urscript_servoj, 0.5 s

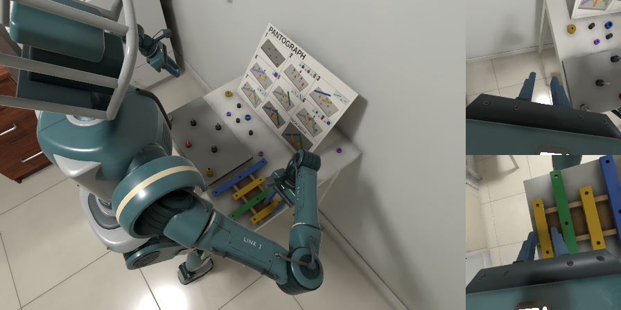R joints 51 54 -71 102 -93 103 -133, 321 -267 35, -50 0 -86, 1 100 0, 31. L joints 90 105 -112 132 -108 44 6, 344 370 113, 46 -20 -86, -41 -91 -1, 31. Torso joints 372. Base. Camera 59 -480 928, 26 43 -87, 82 -57 -4
servoj([0.8838, 0.9400, -1.2319, 1.7822, -1.6177, 1.7907, -2.3159]) # right
rq_move(184) # right
servoj([1.5727, 1.8350, -1.9462, 2.2997, -1.8877, 0.7713, 0.1047]) # left
rq_move(183) # left
set_torso([0.372])
set_base([0.000, 0.000, 0.0000])

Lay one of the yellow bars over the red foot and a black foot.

servoj([0.8670, 0.9300, -1.2462, 1.7670, -1.6494, 1.7675, -2.3222]) # right
set_base([0.000, 0.000, -0.0001])
